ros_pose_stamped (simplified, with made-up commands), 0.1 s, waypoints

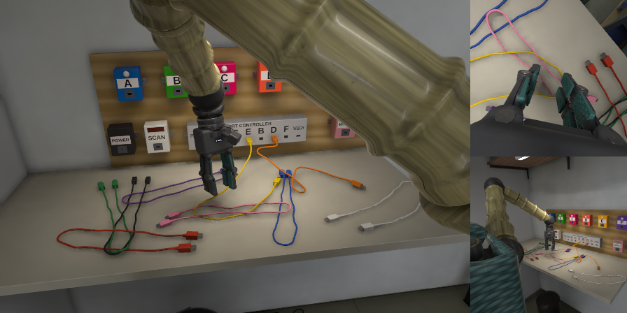R 477 -694 89, -10 15 -98, 81 58 0, 42. Base. Camera 386 39 527, 6 -89 -44, -100 -6 -3
pose: {position: {x: 0.4773, y: -0.6940, z: 0.0888}, orientation: {x: -0.457, y: -0.885, z: -0.041, w: 0.080}}
gripper: {position: 0.0416}
base: {forward: 0.0000, left: 0.0000, turn_left: 0.000}

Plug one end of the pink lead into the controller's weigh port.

pose: {position: {x: 0.5136, y: -0.6843, z: 0.0990}, orientation: {x: -0.237, y: -0.970, z: -0.011, w: 0.043}}
